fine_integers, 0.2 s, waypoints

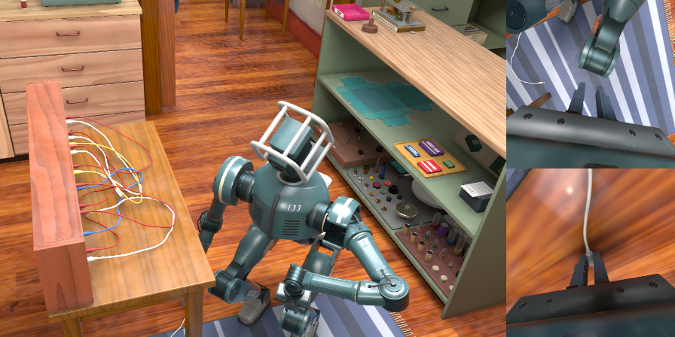R 51 -391 14, -18 -9 -98, 45 -89 0, 11. L 256 155 527, -23 -6 -97, -23 97 0, 21. Base. Camera 1430 537 1979, -73 -36 -58, -48 87 7
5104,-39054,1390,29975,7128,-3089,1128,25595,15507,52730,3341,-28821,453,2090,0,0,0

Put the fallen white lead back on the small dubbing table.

5104,-39053,1990,29973,7128,-3092,0,25594,15507,53330,3341,-28821,455,2090,5,-16,-1
